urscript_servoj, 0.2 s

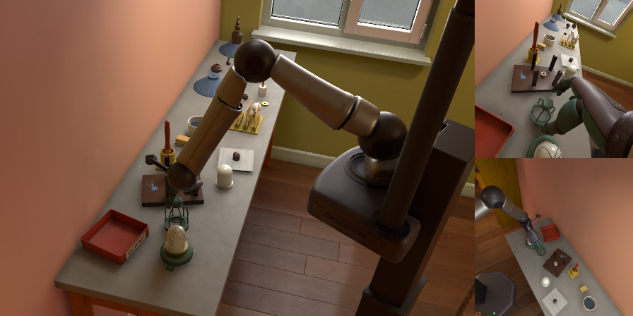R joints -27 67 15 88 103 -56 -6, 546 213 153, 29 9 -95, 32 -95 0, 73, tips 14 3 125, 23 91 126, 6 91 125, -10 40 66, -21 39 59. Torso joints 919. Base. Camera -237 965 1134, 48 -64 -61, -76 -64 7
servoj([-0.4723, 1.1687, 0.2674, 1.5282, 1.7914, -0.9794, -0.1091])
rq_move(60)
set_thumb([0.014, 0.003, 0.125])
set_index([0.023, 0.091, 0.126])
set_middle([0.006, 0.091, 0.125])
set_ring([-0.010, 0.040, 0.066])
set_little([-0.021, 0.039, 0.059])
set_torso([0.919])
set_base([0.000, 0.000, 0.0000])

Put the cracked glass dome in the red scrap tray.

servoj([-0.6367, 1.1687, 0.2001, 1.6805, 1.6164, -0.9683, 0.3604])
rq_move(61)
set_thumb([0.015, 0.003, 0.125])
set_index([0.023, 0.090, 0.126])
set_middle([0.006, 0.092, 0.125])
set_ring([-0.010, 0.041, 0.066])
set_base([0.000, 0.000, 0.0001])
